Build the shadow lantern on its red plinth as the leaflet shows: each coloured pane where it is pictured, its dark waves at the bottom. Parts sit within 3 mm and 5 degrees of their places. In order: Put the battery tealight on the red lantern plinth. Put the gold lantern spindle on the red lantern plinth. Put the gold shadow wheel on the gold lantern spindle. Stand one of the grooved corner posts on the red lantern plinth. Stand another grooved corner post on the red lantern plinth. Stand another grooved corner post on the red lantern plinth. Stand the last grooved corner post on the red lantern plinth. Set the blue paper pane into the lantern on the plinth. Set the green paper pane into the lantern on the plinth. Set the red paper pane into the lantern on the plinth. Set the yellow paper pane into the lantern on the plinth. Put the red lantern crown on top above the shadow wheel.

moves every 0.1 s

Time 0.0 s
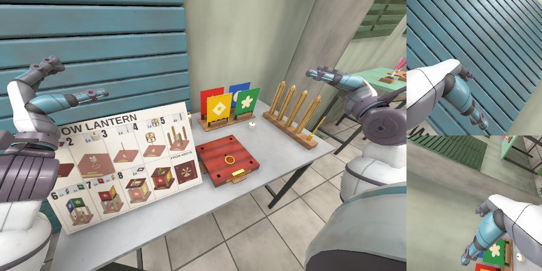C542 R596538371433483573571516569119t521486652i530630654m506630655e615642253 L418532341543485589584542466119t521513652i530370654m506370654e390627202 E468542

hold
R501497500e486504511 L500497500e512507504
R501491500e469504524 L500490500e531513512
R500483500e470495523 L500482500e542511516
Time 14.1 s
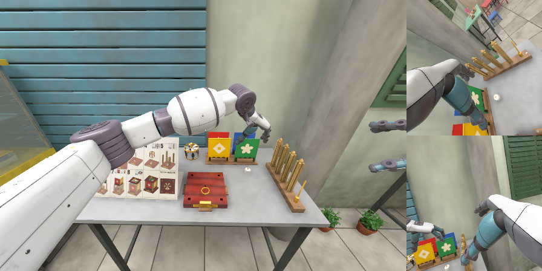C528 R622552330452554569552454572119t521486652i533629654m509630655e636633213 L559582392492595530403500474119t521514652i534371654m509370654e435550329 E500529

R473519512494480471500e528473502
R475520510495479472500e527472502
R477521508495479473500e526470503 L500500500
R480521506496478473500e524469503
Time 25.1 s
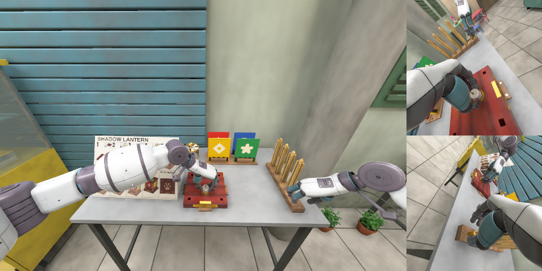C528 R605627343509595531403501526037t522529653i534587655m509587654e665592220 L504631364500599513401502488023t521467653i534423654m509423655e381582301 E500529

L500505500
L500500500
hold
hold
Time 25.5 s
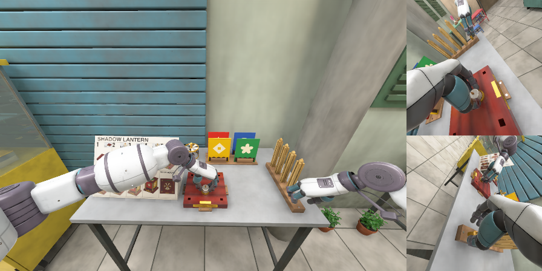C528 R605627343509595531403500526037t522529653i534587655m509587654e665592220 L504631364500599513401502488023t521467653i534424654m509424655e381582301 E500529

hold
hold
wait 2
L500500500499500499500
hold
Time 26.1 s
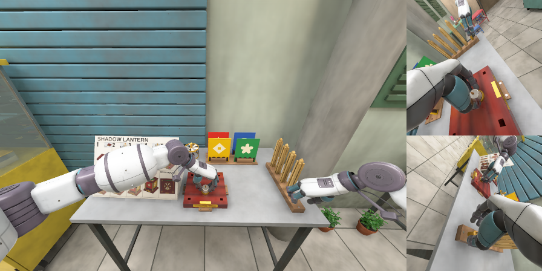C528 R605627343509595531403500526037t522529653i534587655m509587654e665592220 L504631364501599512401502488023t521467653i534424654m509423655e381582301 E500529

L499502500499500499500
L500504500
L500505500
L500505500
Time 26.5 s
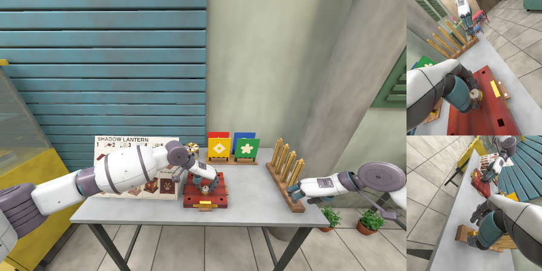C528 R605627343509595531403501526037t522529653i534587655m509587654e665592220 L504633364501599512401503488023t521467653i534424654m509423655e381583300 E500529

L500504500
L500500500
hold
hold
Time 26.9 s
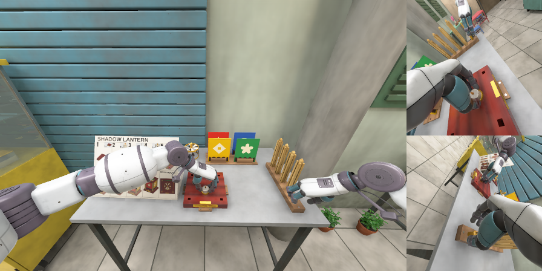C528 R605627343509595531403501526037t522529653i534587655m509587654e665592220 L504633364501599511401503488023t521467653i534424654m509423655e381583300 E500529

hold
hold
hold
L500500500t501491498i499503499m500504498
L500499500t500497500i500501500m500501500
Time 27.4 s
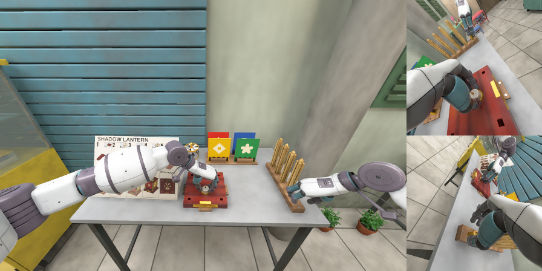C528 R605627343509595531403500526037t522529653i534587655m509587654e665592220 L504633364501599511401503488024t521467653i534423654m509423655e381583300 E500529

Lt500501500i500499500m500499500
hold
Lt500501500i500499500m500499500
Li500499500m500499500
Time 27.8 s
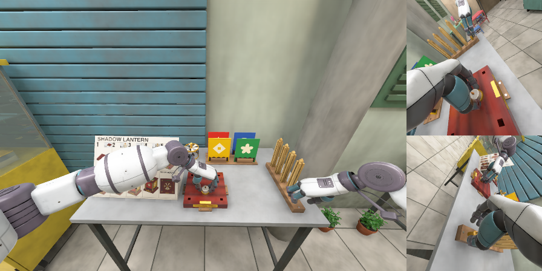C528 R605627343509595531403500526037t522529653i534587655m509587654e665592220 L504632364501599511401503488027t521469653i534422655m509422655e381583300 E500529

Lt500503500i500497500m500496500
Lt500507500i500491500m500490500
Lt500509500i500488500m500488500
Lt500508500i500489500m500489500
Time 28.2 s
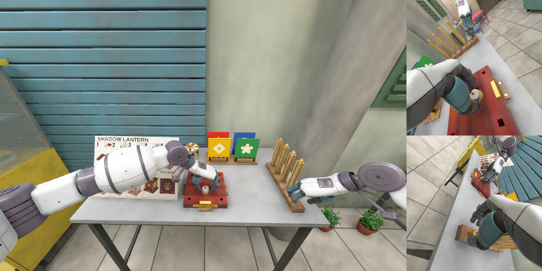C528 R605627343509595531403501526037t522529653i534587655m509587654e665592220 L504632364501599512401503488045t521476654i534411655m509411655e381583300 E500529

Lt501503500
hold
Rt500501500i500498500m500499500 L500499500t500499500
R500504503t500505500i500495500m500496500 L500494500t500499500
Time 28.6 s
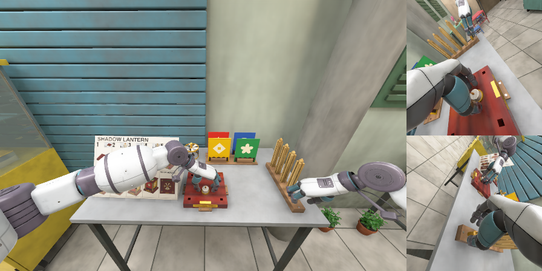C528 R605627343509595531403501526037t522529653i534586655m509587654e665592220 L504632364501599511401503488051t521478653i534407655m509407655e381583300 E500529

R501508507i500495500 L500486500
R503514511t500504500i500495500m500496500 L500476500
R504517513500501500500t500504500i500495500m500496500 L499469499
R503515511i500495500m500496500 L493465498
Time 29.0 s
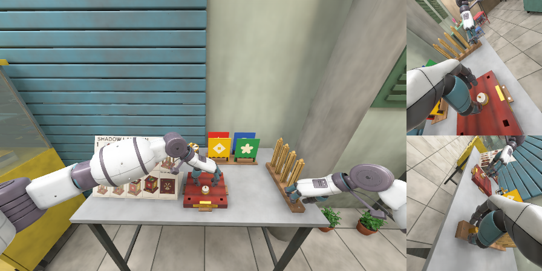C528 R606634347509595530404500527024t522535653i534579655m509581654e663596223 L503621364501599512401503488051t521477653i534407655m509406655e380579301 E500529

R502510508t499503500i500495500m500496500 L485463497e488480498
Rt499504500i500495500m500496500 L473464496501499500500e480478491
R501503501t500504500i500496500m500496500 L463468495502498501500e473481483
Rt500504500i500495500m500496500 L459472494504496502500e468483477
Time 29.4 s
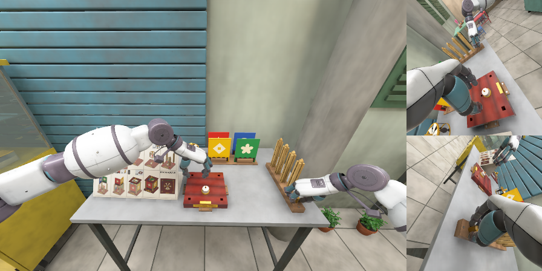C528 R607635349508595531404500527015t521539653i534574655m509576654e662597224 L491606362500599515401502486051t521477653i534407655m509406655e372571297 E500529

Rt500504500i500494500m500496500 L457475493506494502500e467482473
Rt500504500i500494500m500496500 L456477492507493503500
Rt500504500i500493499m500496500 L455477492507493503500
Rt500499500i500498499m500496500 L455479492507493503500
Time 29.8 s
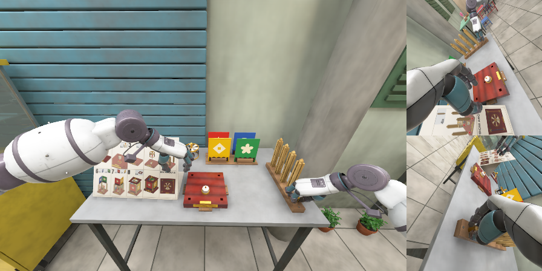C528 R606634349508595531404500527009t521542653i534571656m509572654e662597224 L473596359495597524403501477051t521477653i534407655m509406655e357564284 E500529

Rt500499500m500496500 L455480492507493503500
Rt500504499i499496499m500500499 L455481491507493503500e471483460
Rt501510498i499493499m500499499 L454481491507494503500e473483458
Rt501515496i498490497m500497498 L454481491506495503500e475484457
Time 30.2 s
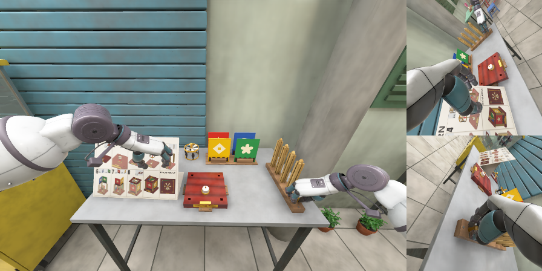C528 R606635349508595531404500527007t521543653i534571656m509571654e662598224 L453588355489593534406501467051t521477653i534407655m509406655e344557266 E500529

Rt502515495m500494497 L454483491505495502500
Ri498489496 L458484492
Rt502514496 L463485493
L473489495
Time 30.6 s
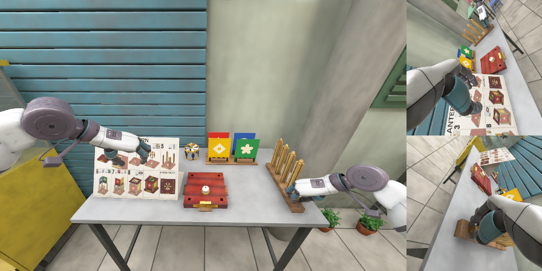C528 R607635349508595531404500527005t521544653i534570655m509570654e662598225 L432580351486591538407501463051t521477653i534407655m509406655e336552249 E500529

L483494497
L493498499
L498500501
hold
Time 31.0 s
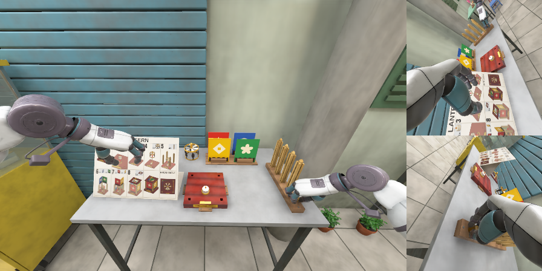C528 R606635349508595531404500527005t521544653i535570655m509570654e662598225 L429579350486591538407501463051t521477653i534407655m509406655e335551244 E500529

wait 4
L501500501
hold
hold
R502498500
R501490500
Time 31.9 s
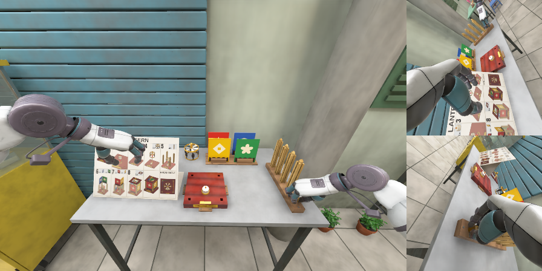C528 R607635349508595530404500527005t521545653i535570655m509570654e662597224 L429579350485591538407501463051t521477653i534407655m509406655e335551245 E500529

R500477500
R498468501
R487467504
R473470508t503512497i497491497m499495499
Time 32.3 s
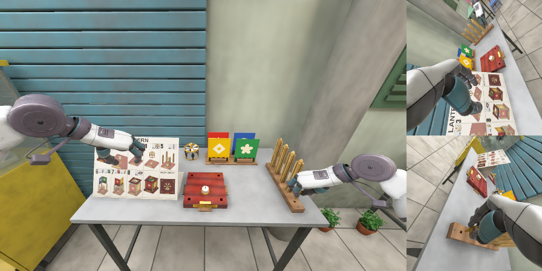C528 R604623350509595531404500527004t520545653i535569655m509570654e663594228 L429579350485591538407500463051t521477653i534407655m509406655e335551245 E500529

R462474512t503509497i498492497m499496499
R456478514t503510497
R452482513500499501500
R451485512m500497499
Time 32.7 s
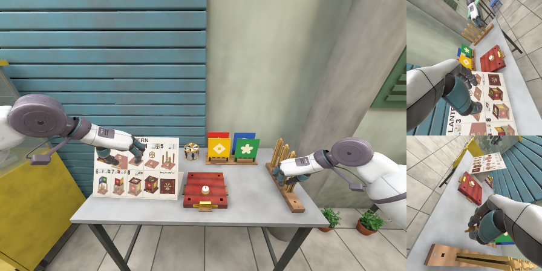C528 R586613355509595530404501527004t521544653i535569655m508570654e658597243 L429579350485591538407500463051t521477653i534407655m509406655e335551245 E500529

R450487512
R450489512
R450490512e472516540
R449492511
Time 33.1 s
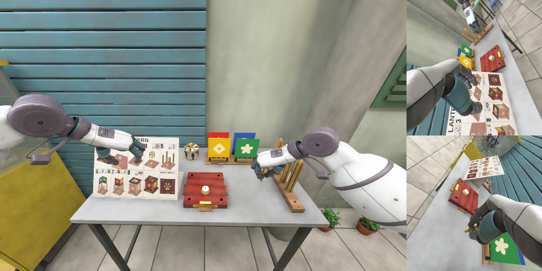C528 R567608360509595530404501526004t521544653i535569655m508570654e646604261 L429579350485591538407500463051t521477653i534407655m509406655e335551245 E500529

R448493510
R449493510
R449495509t504510497
R448497509t504511497m500497498
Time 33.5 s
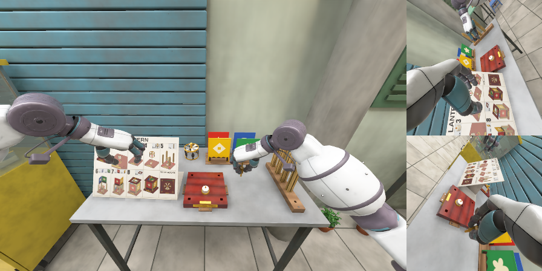C528 R542605365509595530404501527004t521544653i535569655m508570654e632607277 L429578350485591538407500463051t521477653i534407655m509406655e335550245 E500529

R448500509
R448502508
R449506507t504512496i497492497m500496498
R451510506t504514496i497491497m500495498
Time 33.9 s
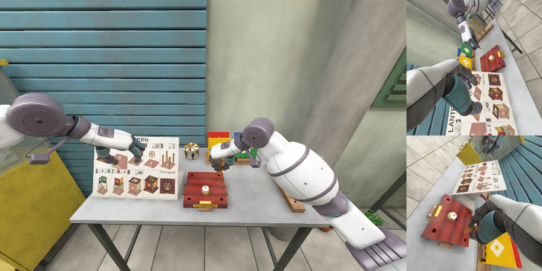C528 R519606368509595530404501527004t521544653i535569655m509570654e616610290 L429578350485591538407500463051t521477653i534407655m509406655e335550245 E500529

R458518505
R467526503
R481533501 L501500500
R494535501
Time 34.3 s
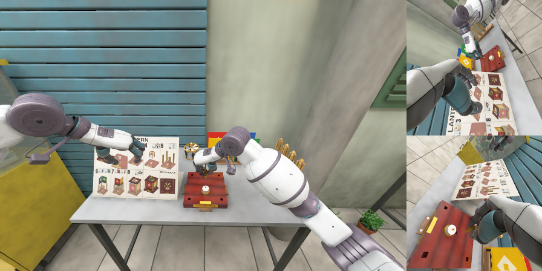C528 R505614369509595530404501526004t521545653i534569655m509570654e606616292 L429578350485591538407500463051t521477653i534407655m509406655e335550245 E500529

R500529500
R501519500t503512496m500496498
R501509500t503510497i498492497m500497498
R500503500
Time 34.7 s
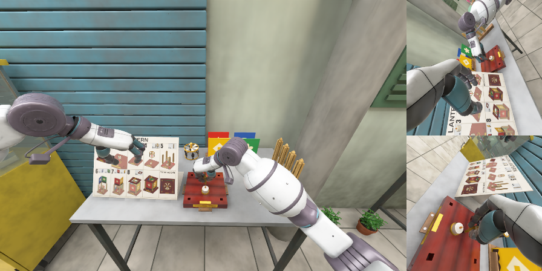C528 R504625370509595531404500526004t521544653i534569655m509570654e607619288 L429578350485591538407500463051t521477653i534407655m509406655e335551245 E500529

Rm500497499
hold
hold
R502501500500499502500
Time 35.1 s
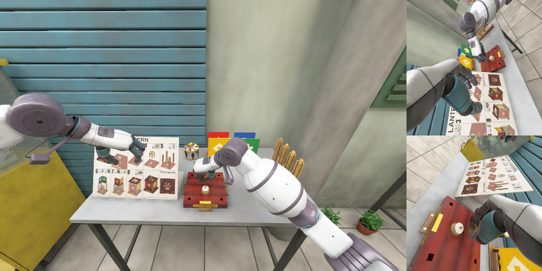C528 R504625370508595531403500526005t521544653i534569655m509570654e607619288 L429578350485591538407500463051t521477653i534407655m509406655e335550245 E500529

R503501500500500504500
R502503500499500504500
R501504499
R501502500500500501500
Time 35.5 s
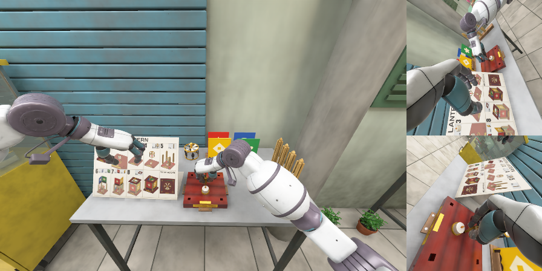C528 R504626369504595530404496526005t521544653i534569655m509570654e608621286 L429578350485591538407500463051t521477653i534407655m509406655e335551245 E500529

hold
R500500500
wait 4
R500501501
R499502501
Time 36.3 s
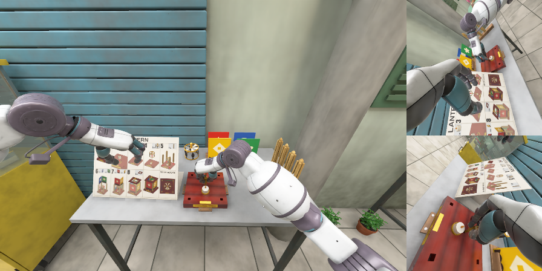C528 R504626370504595530404495526005t521544653i534569655m509570654e608621286 L429578350485591538407500463051t521477653i534407655m509406655e335550245 E500529

R499504501
R500506500
R501506500
R500505500
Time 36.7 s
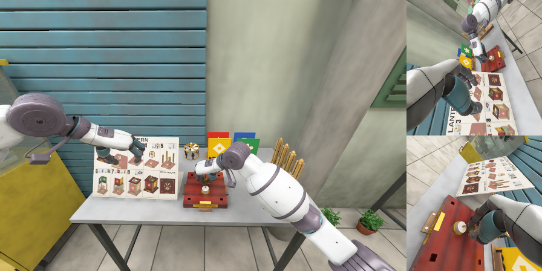C528 R504628370504595530404495526005t521544653i534569655m509570654e608622285 L429578350485591538407500463051t521477653i534407655m509406655e335551245 E500529

R500506500
R500506500
R500506500500500499500
R499506500
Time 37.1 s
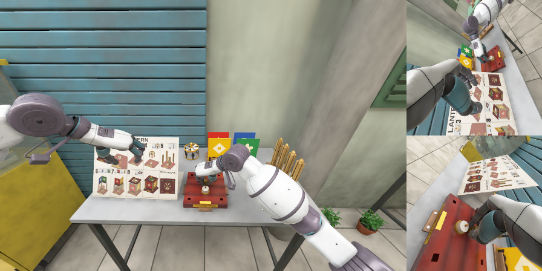C528 R504631370504595530404496526005t522544653i534569655m509570654e608623284 L429578350485591538407500463051t521477653i534407655m509406655e335551245 E500529

R499506500
R500506500
R500506500
R500504500
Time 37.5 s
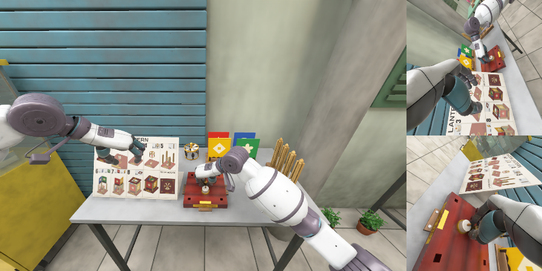C528 R504634370504595530404496526004t522544653i534569655m509570654e608623283 L429578350485591538407500463051t521477653i534407655m509406655e335551245 E500529

hold
Rt503511497m500496498
hold
Rt503512496i498491497m500495498
Rt502506499i499496499m500498499
R500500500t500501500i499500500m499500500
Rt500499500i500501500m500501500
Rm500501500
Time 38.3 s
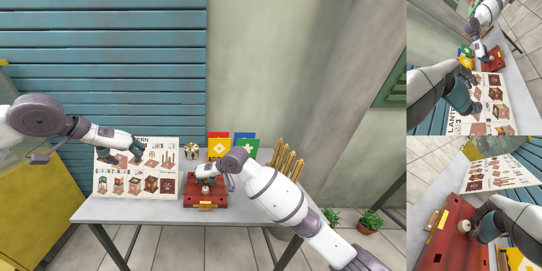C528 R504634370504595530404496526007t521543654i535570656m509571654e608623283 L429578350485591538407500463051t521477653i534407655m509406655e335551245 E500529

Rt500499500i500501500m500501500
Rt500499500m500501500
Rt500495500i500505500m500505500
R500498498t500491500i500512499m500510500
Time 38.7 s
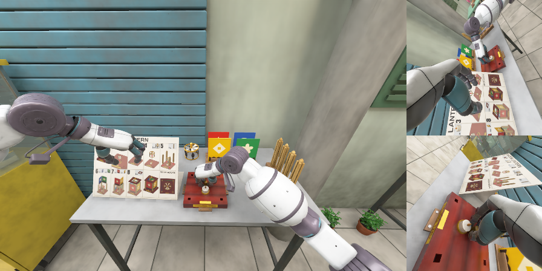C528 R504634370504595530404496526014t521540653i535573655m509575654e608623283 L429578350485591538407500463051t521477653i534407655m509406655e335551245 E500529

R499493495t500490500i499515499m500512500
R498485490t500490500i499512499m500511500
R498477484t500491500i499508500m500509500
R498472480t500495500m500505500
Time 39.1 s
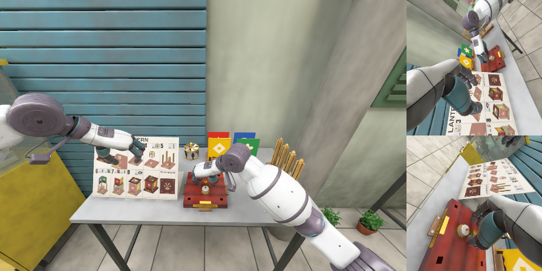C528 R504626364504595531404496526040t521528653i534588654m509588654e609622284 L429578350485591538407500463051t521477653i534407655m509406655e335551245 E500529

R497470478
R497469479
R497466483
R496464494e492488517
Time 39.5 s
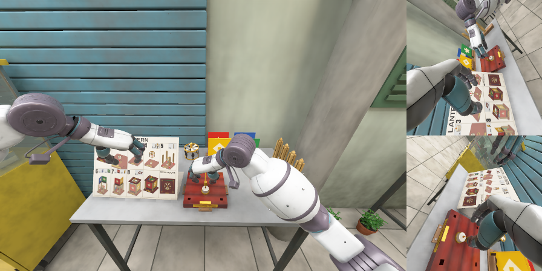C528 R502612356504595531404496526042t521527653i533589655m509589654e609619287 L429578350485591538407500463051t521477653i534407655m509406655e335551245 E500529

R495462509e486484524
R495462525
R494467538
R493474544
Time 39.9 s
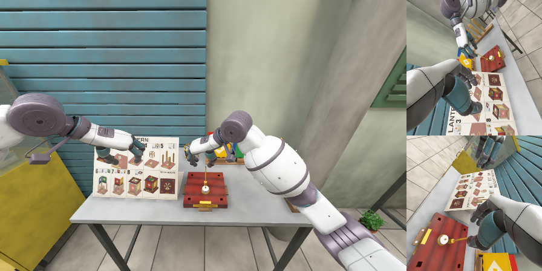C528 R500597368505595530403496526042t521527653i533589655m509589654e603610299 L429578350485591538407500463051t521477653i534407655m509406655e335551245 E500529

R492480547501500499500
R491486549502500499500
R490491551503500499500
R489495552503501498500
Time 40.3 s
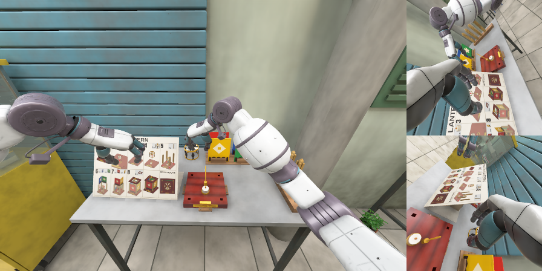C528 R496591390506595531403498526042t521527653i533589655m509589654e593601309 L429578350485591538407500463051t521477653i534407655m509406655e335550245 E500529

R488499552504501498500
R488504551
R488508550504500499500
R487511550504500498500
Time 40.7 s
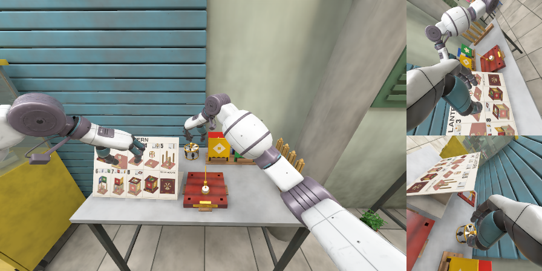C528 R490593412509594534403500526042t521527653i533589655m509589654e581593317 L429578350485591538407500463051t521477653i534407655m509406655e335550245 E500529

R486515549504501498500
R485518547504501498500
R485523546504500498500
R486527541504500499500
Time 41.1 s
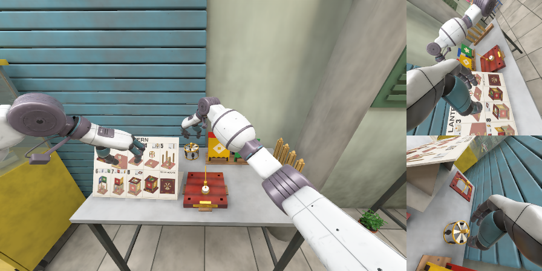C528 R484601433512592537404501527042t521527653i533589655m509589654e567586322 L429578350485591538407500463051t521477653i534407655m509406655e335550245 E500529

R488530534
R491529524
R496522512
R499514504
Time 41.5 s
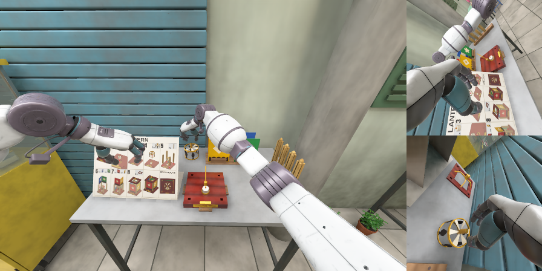C528 R481610441512592538404501527042t521527653i533589655m509589654e557584323 L429578350485591538407500463051t521477653i534407655m509406655e335550245 E500529

R501507501
hold
R500501500
hold
